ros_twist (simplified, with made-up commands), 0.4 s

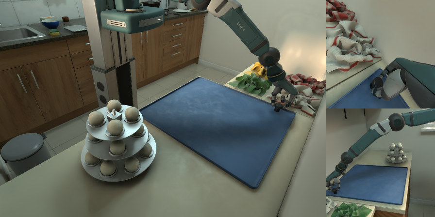R 810 92 37, 0 0 -100, 99 10 0, 16, tips 15 25 124, 15 68 125, 6 44 71. Base. Camera 701 -770 494, -40 70 -59, 85 52 3

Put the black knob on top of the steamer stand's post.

twist: {linear: {x: -0.053, y: -0.072, z: 0.070}, angular: {x: 0.00, y: 0.00, z: -0.10}}
gripper: {position: 0.001}
thumb: {thumb_x: 0.000, thumb_y: 0.003, thumb_z: -0.001}
index: {index_x: 0.000, index_y: 0.000, index_z: 0.000}
middle: {middle_x: 0.000, middle_y: 0.000, middle_z: -0.008}
cmd_vel: {linear: {x: 0.000, y: 0.000}, angular: {z: 0.000}}
